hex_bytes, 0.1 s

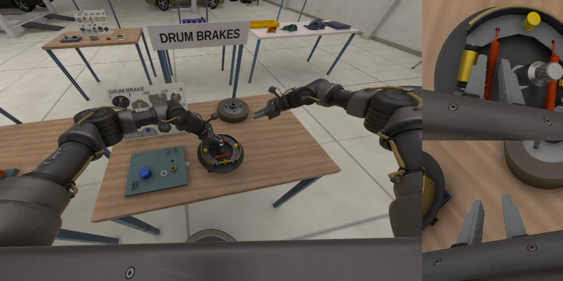R 244 510 589, -64 72 27, 39 1 92, 25. L 41 570 459, 63 77 13, 19 0 -98, 17. Base. Head -1 51. Camera 644, 0 78 63, 100 0 0

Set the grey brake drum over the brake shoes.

800800800800800800C5E83C7FF7BC800800800D8D800800800800800
